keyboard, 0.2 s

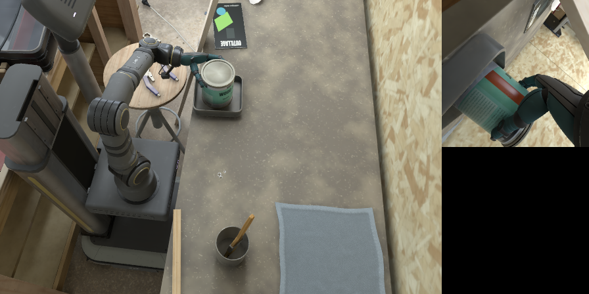R 7 916 722, 68 16 -71, 72 -1 69, 81, tips 15 -13 102, 19 89 104, 5 90 105. Camera 1015, 3 89 46, 100 -3 0

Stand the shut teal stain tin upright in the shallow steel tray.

> x6
